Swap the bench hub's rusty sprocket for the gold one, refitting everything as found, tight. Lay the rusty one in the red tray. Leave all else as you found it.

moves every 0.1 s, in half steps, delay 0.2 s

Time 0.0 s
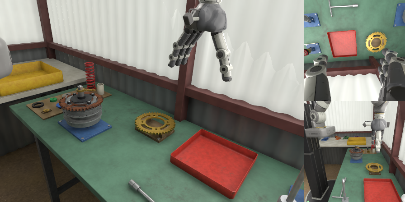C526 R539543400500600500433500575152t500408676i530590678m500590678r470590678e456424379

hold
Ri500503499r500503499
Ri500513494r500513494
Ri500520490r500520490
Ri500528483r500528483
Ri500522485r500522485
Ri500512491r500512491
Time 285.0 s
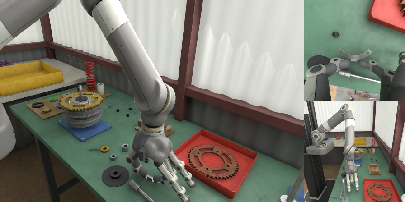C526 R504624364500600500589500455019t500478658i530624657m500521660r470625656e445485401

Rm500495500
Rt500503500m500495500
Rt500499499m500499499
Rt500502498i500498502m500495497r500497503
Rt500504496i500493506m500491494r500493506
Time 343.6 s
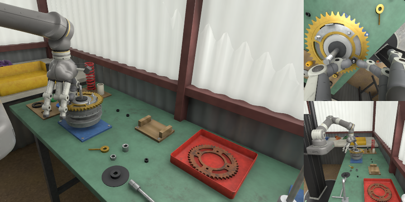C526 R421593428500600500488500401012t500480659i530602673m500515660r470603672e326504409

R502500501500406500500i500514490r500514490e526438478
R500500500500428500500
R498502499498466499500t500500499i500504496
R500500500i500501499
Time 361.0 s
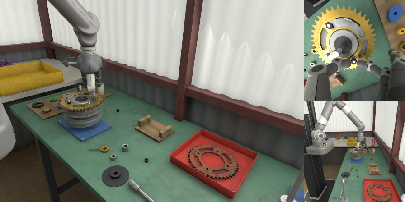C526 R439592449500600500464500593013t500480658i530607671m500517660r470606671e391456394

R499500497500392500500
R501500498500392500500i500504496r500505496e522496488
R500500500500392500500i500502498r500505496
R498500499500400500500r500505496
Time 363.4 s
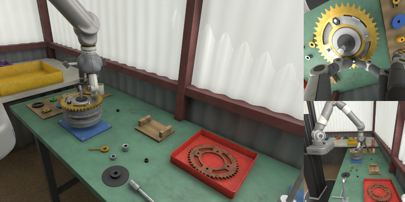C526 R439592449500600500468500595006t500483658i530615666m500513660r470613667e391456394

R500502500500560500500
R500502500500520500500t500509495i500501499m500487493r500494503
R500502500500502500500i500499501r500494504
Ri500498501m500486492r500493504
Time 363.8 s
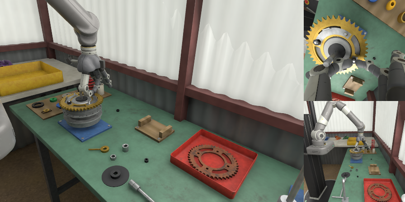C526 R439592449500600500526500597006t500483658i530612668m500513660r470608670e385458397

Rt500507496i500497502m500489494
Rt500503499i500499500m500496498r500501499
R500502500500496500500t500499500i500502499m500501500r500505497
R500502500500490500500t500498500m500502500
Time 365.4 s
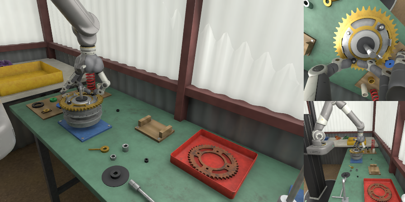C526 R438592449500600500400500504013t500481658i530621661m500517660r470621660e399454390

Ri500503497
Ri500503497
Ri500503497
Rt500504500i500505495m500496500
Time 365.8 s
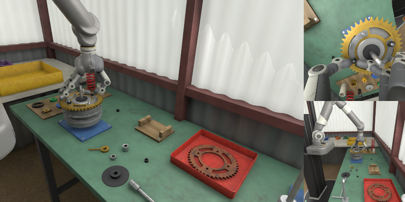C526 R439592449500600500406500466013t500481658i530620661m500517660r470624657e402454388

Rt500505500m500495500
Rt500505500m500495500
R499500497499508502500t500499500m500495500e491500505
R498500499499522502500t500502498i500505496m500495497r500499501e489502506
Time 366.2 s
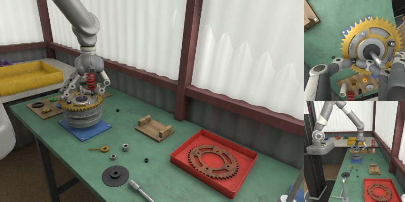C526 R439592449500600500405500467007t500483658i530619662m500514660r470624657e402454388

R498502499500556500500i500503497r500495504
R500502500500590500500t500505497i500501499m500496497r500494505
R500502500500606500500i500499501m500495497r500494505
R500500500498608499500t500506497i500499500m500494497r500493506e472506516
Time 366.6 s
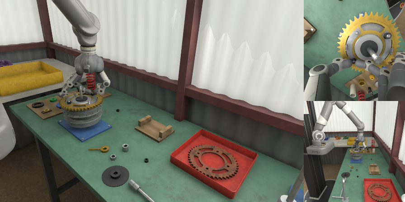C526 R438592449500600501400500498007t500482658i530619662m500512660r470621660e400454389

R500500500498608499500i500499500m500493497r500493505
R500502500500608500500t500506497i500498501m500492496r500496503
R502502501500608500500t500507497i500493505m500491496e469508518
R502502501500608500500i500492505m500490495r500496502
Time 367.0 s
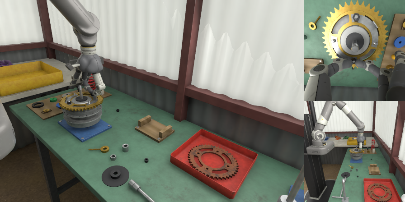C526 R439592449500600500432500573006t500483658i530616664m500513660r470613666e395455392

R502502501501608498500t500507496i500492505
R502502501501600498500t500508496i500493505m500489494r500494504e464512520
R500502500500562500500i500493504m500488493r500493504
Rt500509495i500493504m500487493r500492504
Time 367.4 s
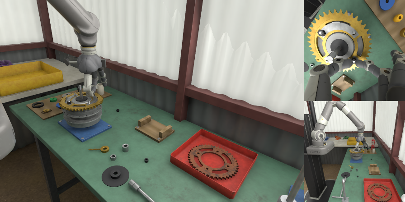C526 R439592449500600500508500600006t500483658i530608669m500513660r470609669e388457395

hold
Rt500510495i500495502m500486492r500494503
Rt500507496i500497501m500489494r500497502
Rt500503499i500501500m500496498r500501500
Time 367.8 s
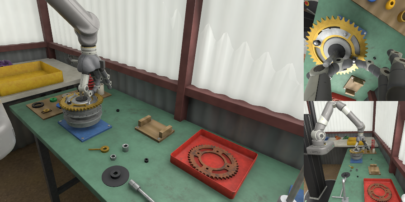C526 R439592449500600500526500597006t500483658i530601673m500513660r470601673e385458397

R500502500500496500500t500499500i500503499m500501500r500503498
R500502500500490500500t500497500m500502500
R500500500500478500500t500496500m500503500
R500500500500444500500r500501500
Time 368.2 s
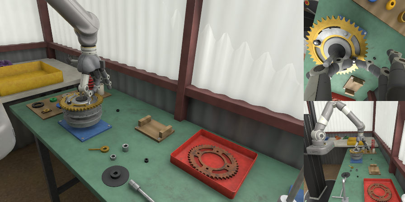C526 R439592449500600500524500597007t500483658i530601673m500513660r470601673e385458397

R500500500500408500500t500499500i500507496m500502500r500507497
R500500500500394500500i500515490r500514491e530490484
R498498499500392500500i500516489m500501500r500516490
R498500499500392500500i500515490r500514490
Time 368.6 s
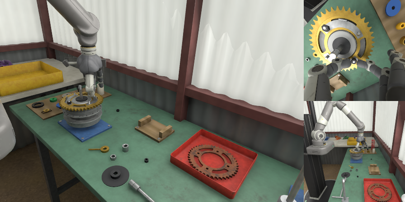C526 R439592449500600500473500596013t500480658i530604672m500516660r470606671e389457395

R501500498500392500500i500510493r500509493
R501500498500392500500t500501500i500507495r500504496e522496488
R498500499500392500500r500504496
R498500499499394502500r500505496
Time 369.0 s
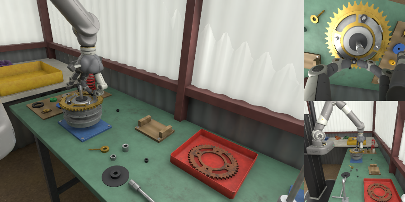C526 R439592449500600500410500544013t500480658i530622659m500517660r470621661e396455391

R501500498499402502500i500502498
R501500498500438500500i500502498
Rr500501499
hold
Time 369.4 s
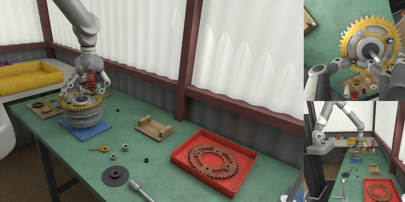C526 R439592449500600500405500470012t500481658i530623659m500517660r470624657e402454388

Ri500503497
Rt500504500i500502498m500496500
R500500500t500505500m500495500
R500500500500502500500t500500499m500495500
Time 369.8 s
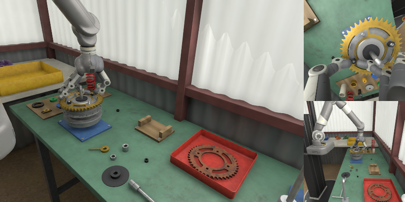C526 R438592449500600500406500467012t500481658i530622659m500517660r470625657e402454388

R500500500500508500500t500499499m500495500
R500500500500520500500t500502498m500497498
R500502500500556500500t500504498i500501499m500496497r500496503e483502510
R501502503500592500500i500499501m500496497r500495505
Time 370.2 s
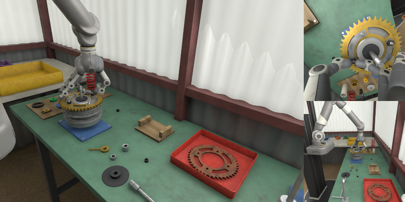C526 R438592449500600500404500472007t500482658i530622660m500512661r470625657e402454388

R499500502500606500500t500504498i500498501m500494497r500493506
R501500503500608500500t500505498i500498502r500492506
R502500501500608500500i500497502m500493497r500494504e470506516
R502500501501608498500t500506497i500494505m500492496r500495504
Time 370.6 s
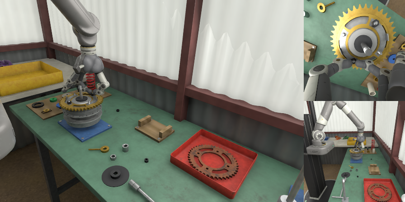C526 R439592449500600500408500539007t500483658i530619662m500513660r470619662e398455390

R502502501500606500500m500491495r500493505
R502502501500606500500t500507497i500495504m500490495r500493505e468510519
R502502501500608500500i500498501r500496503
R502502501501600498500t500508496m500489494r500497502
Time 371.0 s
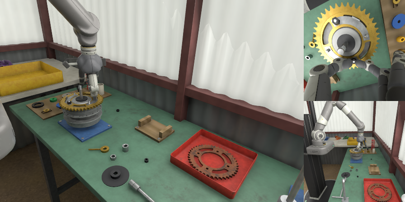C526 R439592449500600500467500594006t500483658i530614666m500513660r470611668e392456394

R502502501500562500500i500499500m500488494r500497501
R502502501500520500500i500495503m500487493r500498501
Rt500509495i500492505r500496502
Ri500492505m500486492r500494503
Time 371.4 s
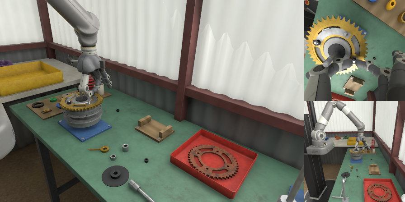C526 R439592449500600500526500597006t500483658i530612667m500513660r470606671e386458397

Rt500507496i500495503m500489494r500496502
Rt500502499i500502499m500496498r500501499
R500502500500496500500t500499500i500505497m500501500r500505498
R500502500500490500500t500498500m500502500r500504498
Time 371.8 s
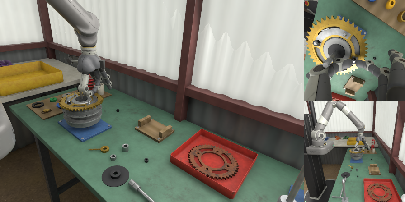C526 R439592449500600500526500597006t500483658i530604672m500513660r470601673e385458397

R500502500500478500500t500496500m500504500
R500500500500444500500t500497500e515494491
R501500498500408500500i500502499m500503500r500502499
R498500499500392500500t500501500i500509494r500510493
